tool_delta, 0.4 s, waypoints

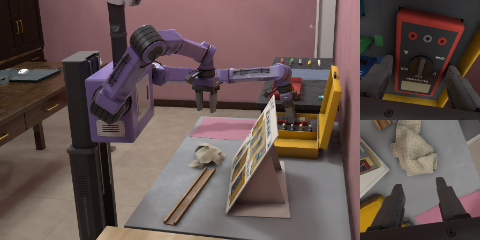R 77 554 1753, 0 100 0, -82 0 57, 48. L 475 708 2057, 25 97 -7, 27 0 96, 79. Base. Camera 756, -1 32 95, 100 4 0

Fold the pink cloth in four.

R340542534500499467500 L489500458 B500500500
